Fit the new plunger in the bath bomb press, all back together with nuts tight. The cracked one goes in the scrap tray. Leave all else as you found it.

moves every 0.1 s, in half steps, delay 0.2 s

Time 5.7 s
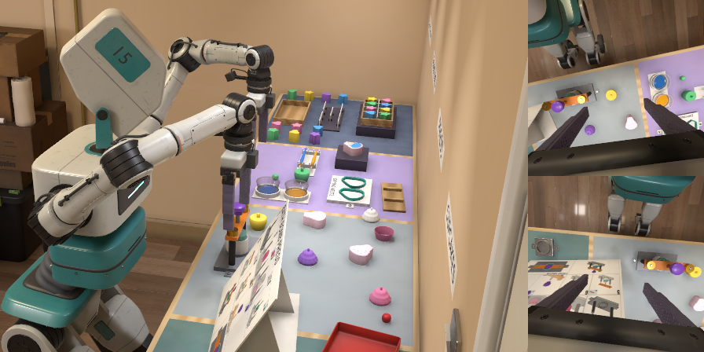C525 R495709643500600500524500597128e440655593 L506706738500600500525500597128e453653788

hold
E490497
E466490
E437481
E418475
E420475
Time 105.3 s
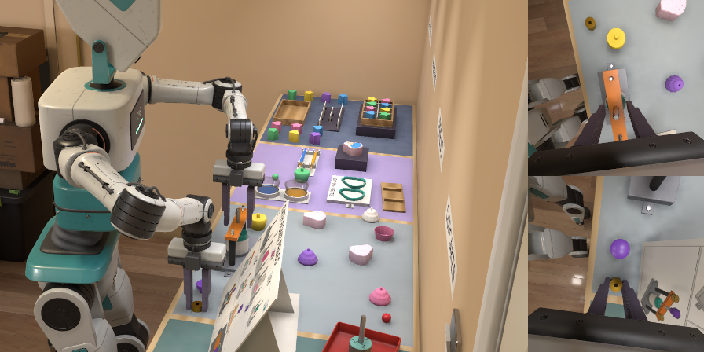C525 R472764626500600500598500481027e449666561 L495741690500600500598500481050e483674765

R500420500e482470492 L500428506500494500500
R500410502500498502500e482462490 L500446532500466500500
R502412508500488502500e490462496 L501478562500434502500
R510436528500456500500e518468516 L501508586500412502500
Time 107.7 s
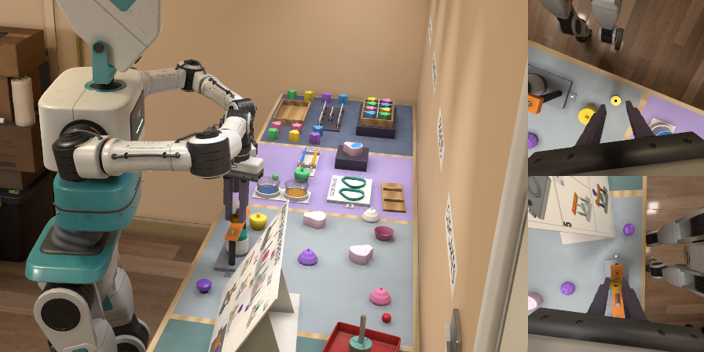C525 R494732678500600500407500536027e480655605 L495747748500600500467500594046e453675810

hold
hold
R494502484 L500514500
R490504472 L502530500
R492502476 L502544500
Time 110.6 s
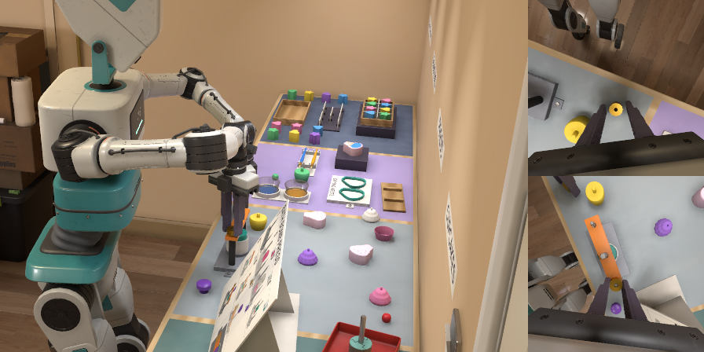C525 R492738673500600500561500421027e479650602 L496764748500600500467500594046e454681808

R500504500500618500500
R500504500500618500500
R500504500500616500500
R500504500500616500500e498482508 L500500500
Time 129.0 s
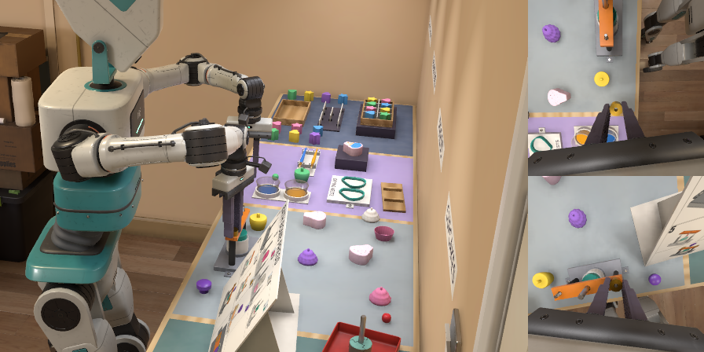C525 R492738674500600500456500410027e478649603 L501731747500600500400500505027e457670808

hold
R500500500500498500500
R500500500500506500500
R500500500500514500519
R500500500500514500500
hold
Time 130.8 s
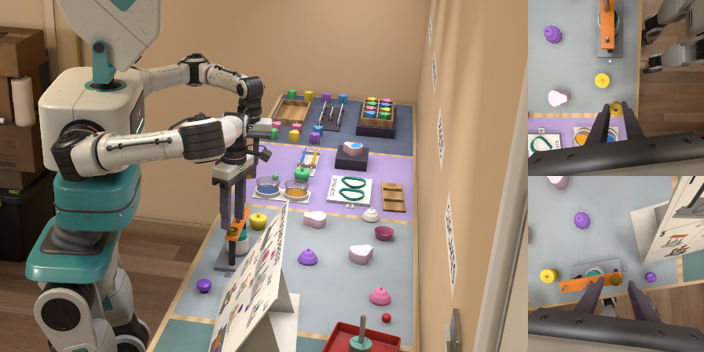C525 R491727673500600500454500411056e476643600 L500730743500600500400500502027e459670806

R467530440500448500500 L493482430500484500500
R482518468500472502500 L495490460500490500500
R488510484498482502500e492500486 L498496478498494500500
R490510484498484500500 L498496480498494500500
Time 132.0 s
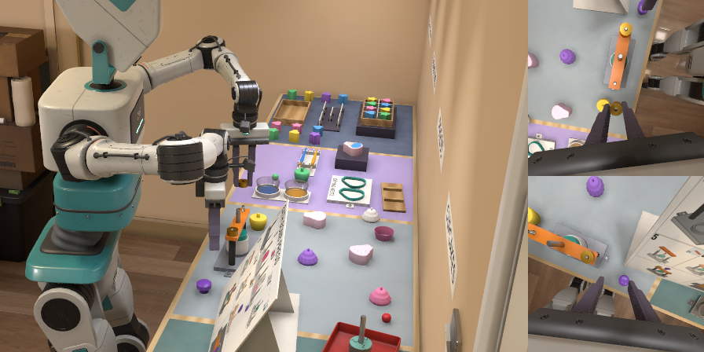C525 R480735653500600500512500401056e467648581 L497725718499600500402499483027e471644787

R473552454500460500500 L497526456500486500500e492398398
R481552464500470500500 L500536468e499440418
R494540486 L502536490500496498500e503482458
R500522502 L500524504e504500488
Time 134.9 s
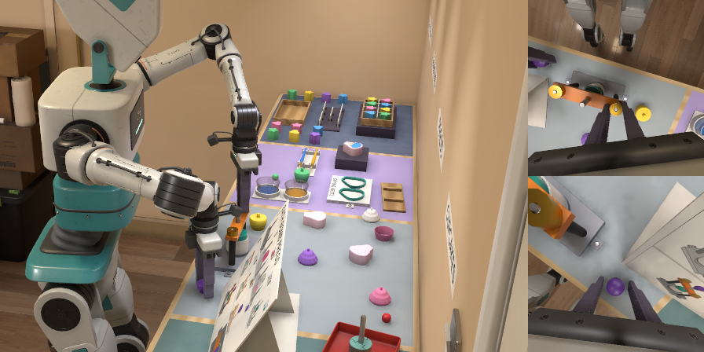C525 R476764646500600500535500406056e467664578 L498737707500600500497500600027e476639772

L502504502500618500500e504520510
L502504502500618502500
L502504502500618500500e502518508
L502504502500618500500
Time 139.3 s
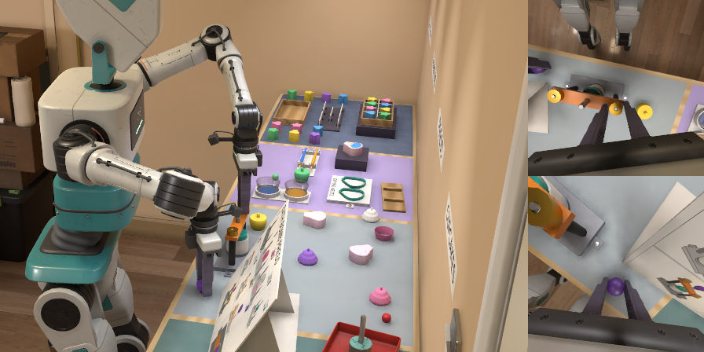C525 R476764646500600500535500406036e467664578 L498738707500600500462500593037e476636770

L500500500500478500500
hold
hold
hold
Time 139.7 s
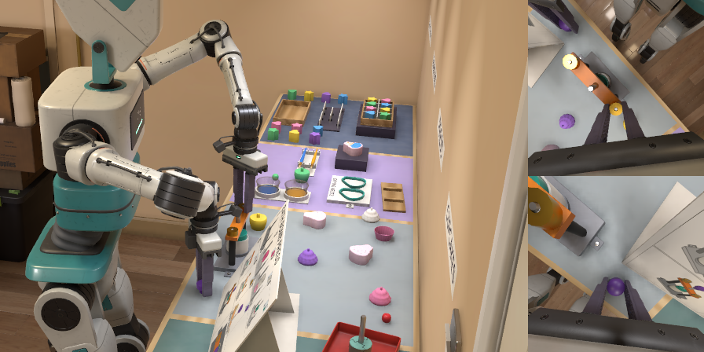C525 R476764646500600500535500406036e467664578 L498738707500600500430500571027e476635769

L500500500500500500500
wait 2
R502486500 L500500500500548500500
R502468500 L500500500500596500500e504516510
R500446500 L500500500500610500500
R498430500 L500500500500612500500e504520512
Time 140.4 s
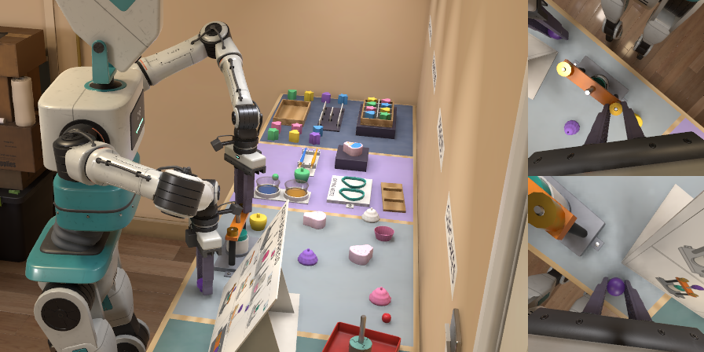C525 R476761646500600500535500406036e467662577 L498738707500600500459500591027e476637770

R498420500 L500500500500612500500
R500418498500494502500 L500500500500612500500e502516510
R506432494498470502500 L500500500500612502500
R510448488498442500500e484472490 L500500502500612502500e502516510
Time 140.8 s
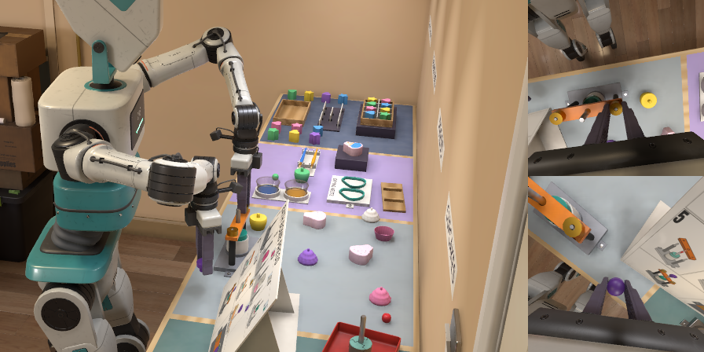C525 R476744645500600500536500407036e463654574 L498738707500600500541500591027e477641773

R514462484500420500500e480480484 L500500502498612500500
R516470482500408500500 L500500502500614500500
R516476484500412500500 L500500502500614502500e502516508
R514480486500424500500 L500500502500612502500
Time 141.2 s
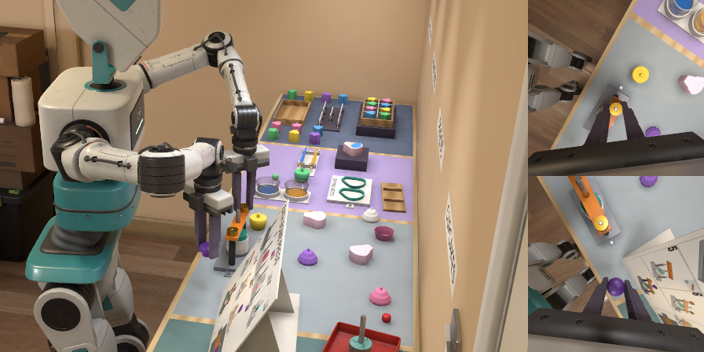C525 R478734642500600500580500440036e459650571 L498738707500600500596500528027e478645774

R510486490498444500500 L500500502500612502500e502512504
R506492494498464500500 L502500502500612502500
R504496498500482500500 L502500502500612502500
L502500502500612502500e500510506
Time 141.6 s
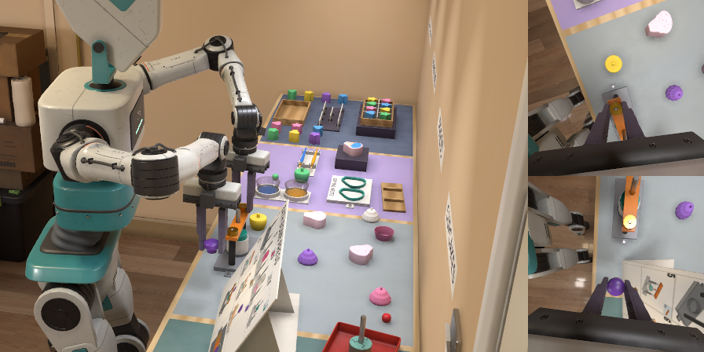C525 R481731640500600500598500481036e457650570 L498738707500600500584500446027e478648776

R500500500 L502500502500612500500
L502500502500612500500
L502500502500612500500e502510500
L502500500500614500500
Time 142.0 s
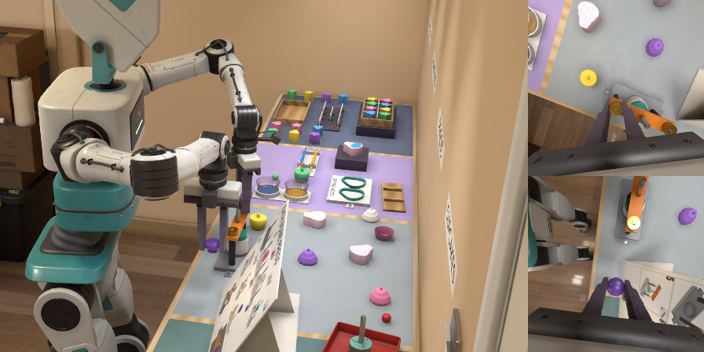C525 R481731640500600500599500483036e457650569 L498738707500600500514500401027e478651777

L502500500500614500500e500506504
L502500500500604500510
L502500500500564500500
L502500500500522500500
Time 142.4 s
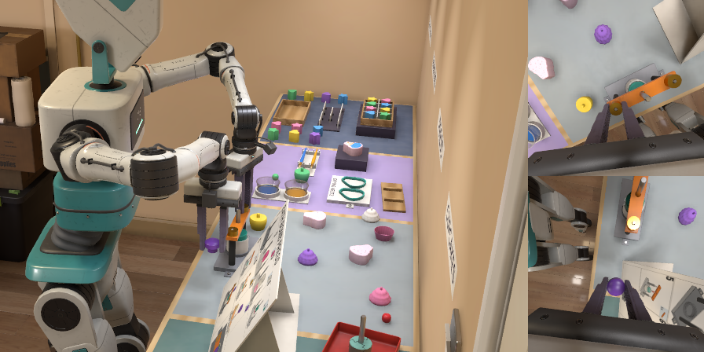C525 R481731640500600500598500483036e457650569 L498738707500600500436500423027e478653777

L502500500500504500500
hold
hold
L498500500500492500500
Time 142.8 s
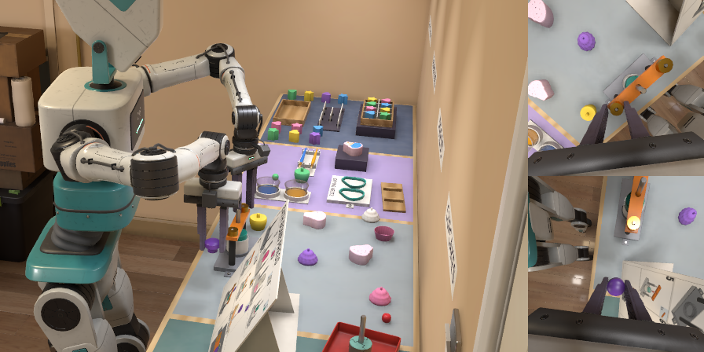C525 R481731640500600500598500483036e457650569 L498738707500600500429500430037e478653777

L500500500500452500500e500492496
L500500500500410500500
L500500498500392500500e500488494
L498500500500388500500
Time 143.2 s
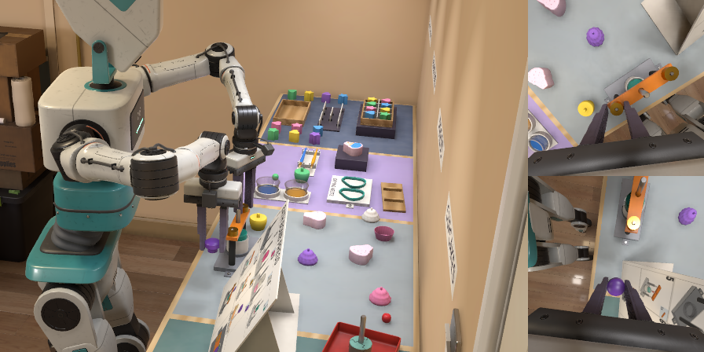C525 R481731640500600500598500483036e457650569 L498738707500600500458500409037e478652777

L500500500500386500500
L500500500500388500500e498488498
L500500500500388500500
L500500500500388500500e498484496
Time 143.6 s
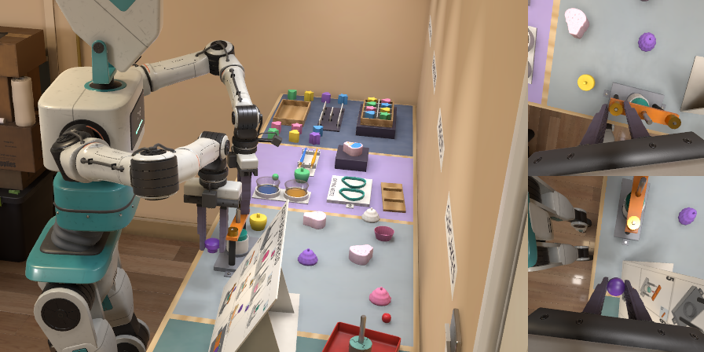C525 R481731640500600500598500483036e457650569 L498738707500600500540500409037e478650776

L500500500500388500500
L500500500502388500500
L500500500502386502500e500486492
L500500500500386500500
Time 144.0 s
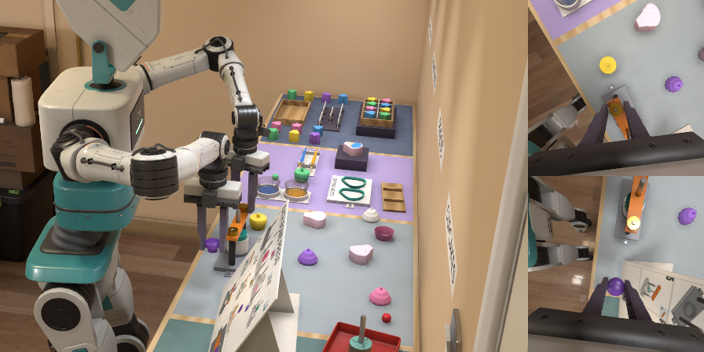C525 R481731640500600500598500483036e457650569 L498738707500600500596500470037e478647775

L500500500500388500500e496484496
L500500500500388500500
L500498500500388500500
L500500500500388500500e498482492
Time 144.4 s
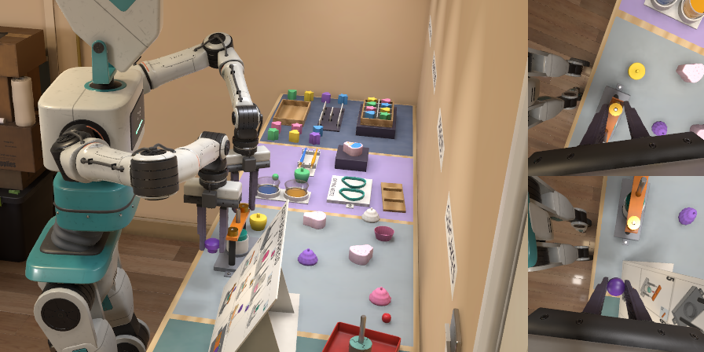C525 R481731640500600500598500483036e457650569 L498738707500600500585500553037e477644774

L500500500500388500500
L500500500500388500500e496480490
L498500500500388500500
L500498500500388500500
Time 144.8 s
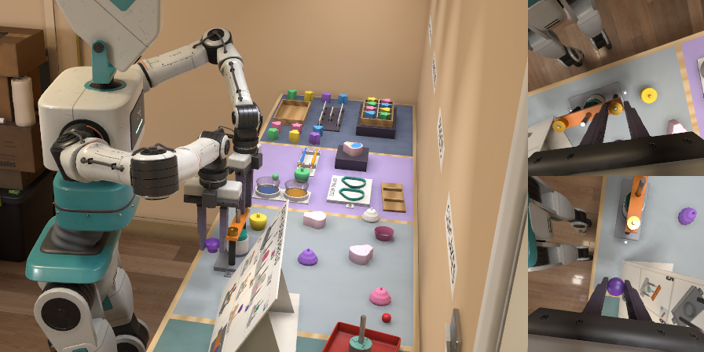C525 R481731640500600500598500483036e457650569 L498738707500600500515500599037e477640772

L500500500500388502500e496478486
L502500500500394500463
L500500500500434500500
L498500500500478500500
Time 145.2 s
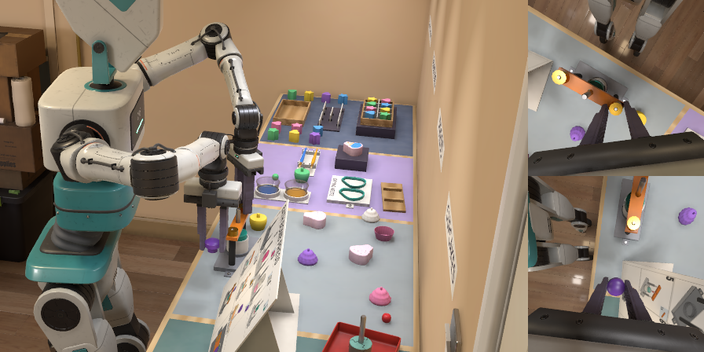C525 R481731640500600500598500483036e457650569 L498738707500600500437500578037e476636769

hold
L500500500
hold
L500500500500508500500
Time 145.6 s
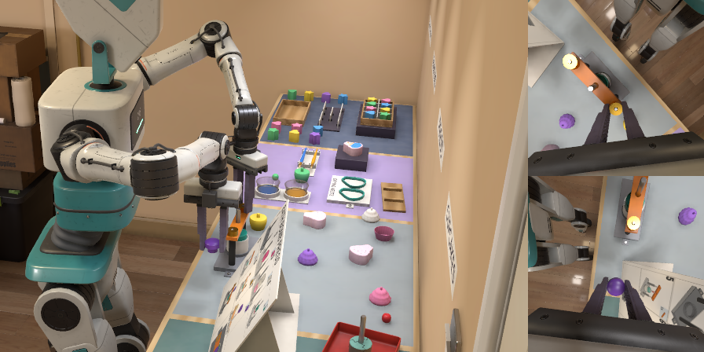C525 R481731640500600500598500483036e457650569 L498738707500600500430500571027e476635769

L500500500500548500500
L500500500500590500500e504516510
L500500500500608500500
L500500500500612500500
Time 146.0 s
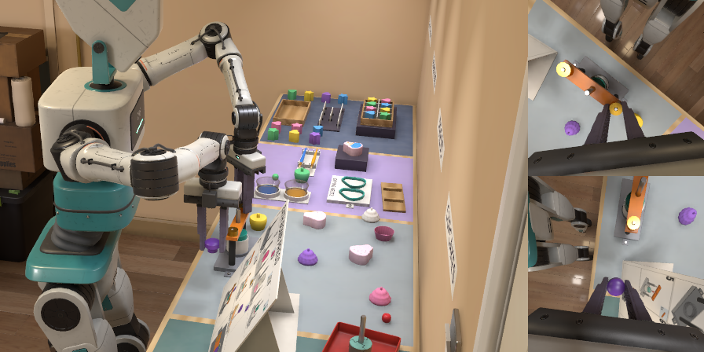C525 R481731640500600500598500483036e457650569 L498738707500600500459500591027e476637771

L500500500500612500500e504518508
L500500500500612500500
L500500500500614500500e502516508
L500500502500614500500
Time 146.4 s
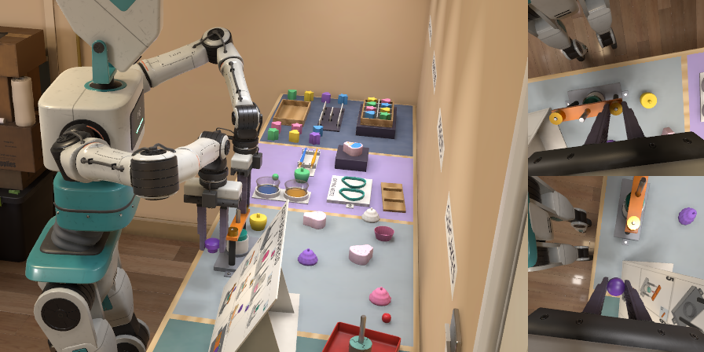C525 R481731640500600500598500483036e457650569 L498738707500600500541500591027e477642773

L500500502500612500500e502514508
L500500502500612500500
L500500502500612502500e502514506
L500500502500612502500
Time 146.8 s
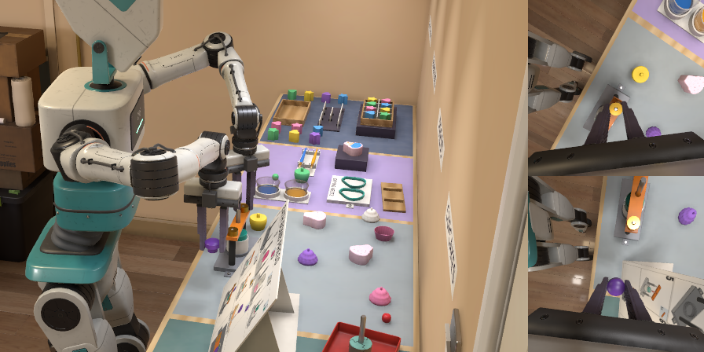C525 R481731640500600500598500483036e457650569 L498738707500600500596500528027e478645775

L500500502500612502500e502514504
L502500502500612502500
L502500502500612502500e502512502
L502500502500612502500
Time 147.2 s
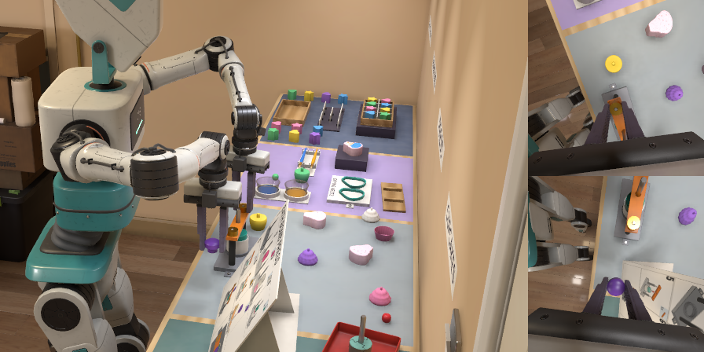C525 R481731640500600500598500483036e457650569 L498738707500600500584500446027e478649776

L502500502500612500500e500508504
L502500502500614500500
L502500502500614500500e502510500
L502500500500612500500
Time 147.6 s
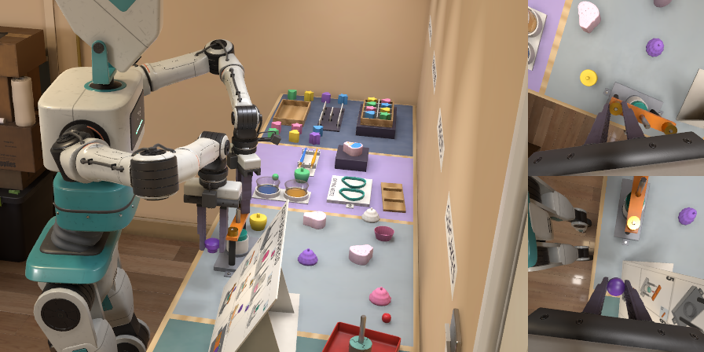C525 R481731640500600500598500483036e457650569 L498738707500600500514500401027e478651777

L502500500500612500500e502510500
L502500500500604500510
L502500500500564500500
L502500500500522500500
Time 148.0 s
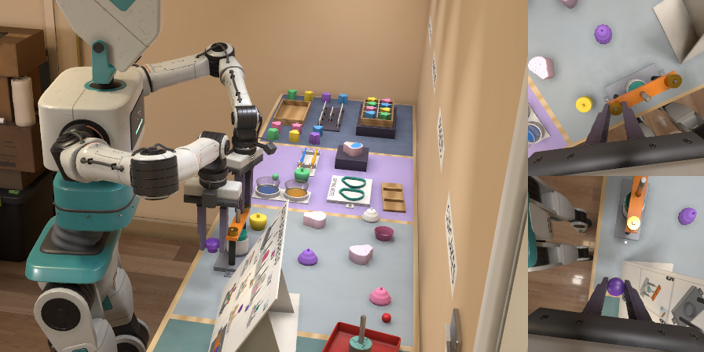C525 R481731640500600500598500483036e457650569 L498738707500600500436500423027e478653777

L502500500500504500500
hold
hold
L500500500500452500500e500492496
L500500500500404500500
